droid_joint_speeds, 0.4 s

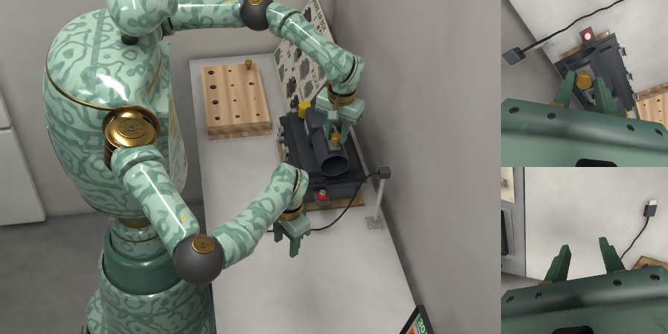R joints 84 68 -91 122 110 -99 51, 387 -309 181, 1 -1 -100, -55 84 -1, 46. L joints 104 -6 -102 53 137 -103 143, 541 -45 275, -1 -1 -100, -81 59 0, 32. Torso joints 362. Base. Camera 245 -1229 1397, 4 70 -72, 100 -7 -1

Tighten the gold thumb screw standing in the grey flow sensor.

[0.00, 0.00, 0.00, 0.00, 0.00, 0.00, 0.00, 0.58, 0.09, -0.02, -0.18, 0.01, 0.12, 0.13, 0.99, 0.71, 0.000, 0.000, 0.000, 0.000]
